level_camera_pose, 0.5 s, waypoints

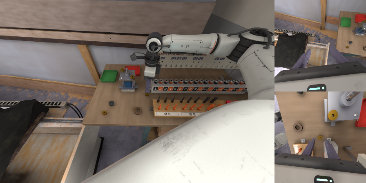R 66 411 377, 0 100 0, 21 0 98, 46. L -447 165 125, -14 87 48, 96 -1 29, 85. Base. Head -26 50. Camera 489, 0 77 64, 100 0 0
R516603344500600500521500598046 L388541281486587548596499529085 B500500500 E500500

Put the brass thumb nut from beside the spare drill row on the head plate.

R516619344500600500521500598046
